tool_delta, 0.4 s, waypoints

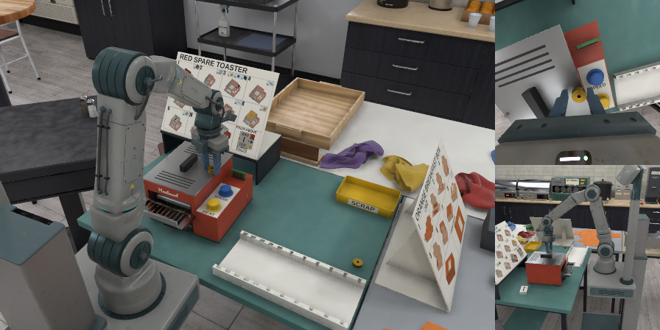R -108 727 1010, 0 100 -1, 76 -1 -65, 36. Base. Camera 913, 0 58 82, 100 0 0

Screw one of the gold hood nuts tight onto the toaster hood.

R500500500500500394500 B500500500
